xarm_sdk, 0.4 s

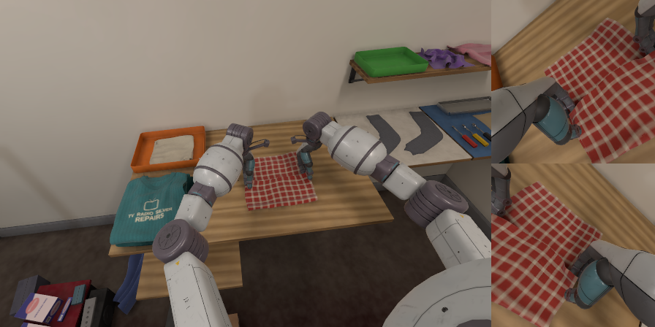R 893 -134 822, -52 -5 -85, 85 4 -52, 30, tips 22 33 153, 29 84 154, 6 82 154. L 897 124 821, -53 5 -85, -84 9 53, 28, tips 21 -33 153, 29 -82 154, 6 -82 154. Base. Camera 180 196 1660, 71 -6 -71, -15 -99 -6
right.set_servo_cartesian([892.5, -133.7, 821.6, -148.5, 1.0, 93.5])
right.set_gripper_position(213)
right.move_thumb(21.7, 32.6, 153.2)
right.move_index(29.4, 83.5, 154.1)
right.move_middle(5.7, 82.1, 154.3)
left.set_servo_cartesian([897.0, 124.1, 821.2, 148.1, -0.2, -95.7])
left.set_gripper_position(201)
left.move_thumb(21.1, -33.5, 153.2)
left.move_index(29.4, -82.4, 154.4)
left.move_middle(5.9, -81.6, 154.2)
base.move(0.0, 0.0, 0.0)

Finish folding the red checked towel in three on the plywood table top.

right.set_servo_cartesian([894.3, -133.7, 821.7, -148.5, 1.0, 93.5])
right.set_gripper_position(188)
right.move_thumb(21.6, 34.3, 153.0)
right.move_index(29.6, 80.9, 154.4)
right.move_middle(5.6, 81.3, 154.1)
left.set_servo_cartesian([898.4, 124.2, 821.3, 148.1, -0.2, -95.7])
left.set_gripper_position(191)
left.move_thumb(21.2, -34.6, 153.0)
left.move_index(29.7, -81.3, 154.1)
left.move_middle(5.7, -81.8, 154.1)
base.move(0.0, -0.2, 0.0)
